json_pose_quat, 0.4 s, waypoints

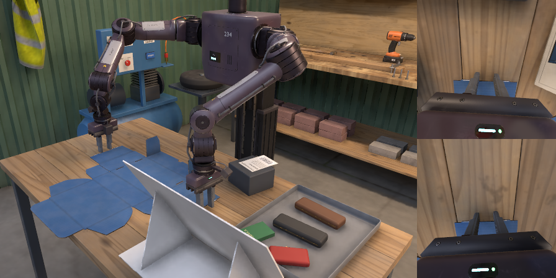R 531 -281 13, 0 -6 -100, -100 -7 0, 32. L 519 306 13, 0 6 -100, 100 -2 0, 32. Base. Camera 1174 979 666, -64 -65 -41, -71 70 1
{"right": {"position": [0.531, -0.281, 0.013], "rotation": [0.020, 0.732, -0.681, 0.022], "gripper": 0.032}, "left": {"position": [0.519, 0.306, 0.013], "rotation": [0.021, -0.715, -0.698, -0.019], "gripper": 0.032}, "base": [0.000, 0.000, 0.000]}

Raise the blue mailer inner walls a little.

{"right": {"position": [0.529, -0.269, 0.015], "rotation": [-0.035, 0.719, -0.691, 0.071]}, "left": {"position": [0.517, 0.295, 0.015], "rotation": [-0.034, -0.702, -0.708, -0.070]}}
